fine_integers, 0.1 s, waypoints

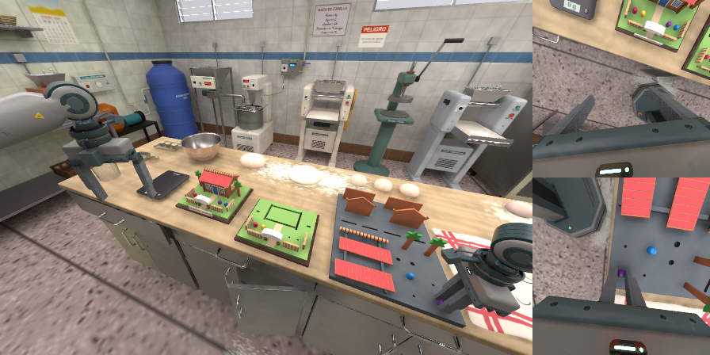R 297 -508 36, 0 0 -100, 89 -45 0, 18. L 575 364 252, 0 0 -100, 0 -100 0, 128. Base. Camera 142 -9 594, 81 -7 -58, -9 -100 0
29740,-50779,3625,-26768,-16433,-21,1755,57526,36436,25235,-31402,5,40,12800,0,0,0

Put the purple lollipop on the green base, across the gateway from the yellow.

29906,-50525,6159,-26896,-16316,-44,1166,57502,36513,25224,-31407,5,22,12800,75,25,10
